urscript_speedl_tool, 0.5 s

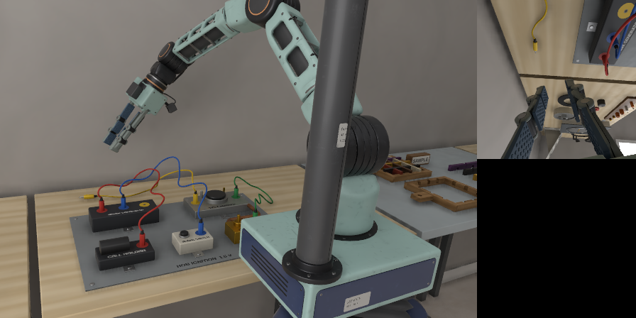R -324 329 1097, -55 80 -23, 63 22 -75, 32. Base. Camera 524, 2 31 95, 100 -6 0

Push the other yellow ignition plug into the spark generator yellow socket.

speedl(in_tool([0.095, -0.086, 0.176, 0.06, -0.39, 0.65]), a=5)
rq_move(195)
set_base([0.000, 0.000, 0.000])
